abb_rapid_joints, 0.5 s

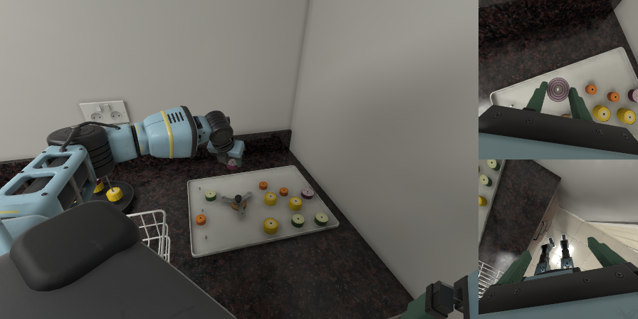R joints 170 18 -134 136 136 -46 74, 263 -111 271, 16 0 -99, 0 -100 0, 110. L joints 87 58 -86 85 64 -65 -132, 582 434 116, 47 13 -87, 27 -96 1, 42. Torso joints 522. Base. Head 35 34. Camera 77 51 554, 68 47 -56, 57 -82 0
T_ROB_R: MoveAbsJ [169.7,17.6,-134.2,136.0,135.8,-46.2,73.8], vmax, fine, tool0;
T_ROB_R: g_MoveTo 110.0;
T_ROB_L: MoveAbsJ [87.2,58.5,-86.4,85.5,64.3,-64.5,-131.5], vmax, fine, tool0;
T_ROB_L: g_MoveTo 42.2;
Set_torso [521.8];
Set_base [0.0,0.0,0.0];
Set_head [34.9,34.1];

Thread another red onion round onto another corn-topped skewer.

T_ROB_L: MoveAbsJ [87.5,77.8,-83.6,102.6,66.1,-68.0,-130.1], vmax, fine, tool0;
T_ROB_L: g_MoveTo 32.7;
Set_base [0.0,-0.1,0.0];
Set_head [34.8,34.1];
